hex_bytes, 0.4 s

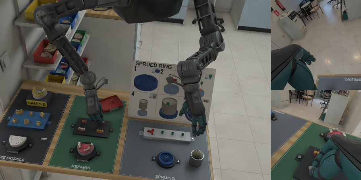R -100 1119 1106, 35 94 -3, -8 -1 -100, 0, tips 15 37 124, 16 57 126, 7 44 67, -10 41 60. L 270 889 884, -5 100 -2, -39 0 92, 96, tips 15 12 123, 21 -106 124, 4 -106 125, -13 -107 122. Camera 2053, 4 63 77, 100 -6 0

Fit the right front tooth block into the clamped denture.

85580772B800800800FFF800800800800800800800800800800800800800800800800800800000800800800800800800800800800800800800
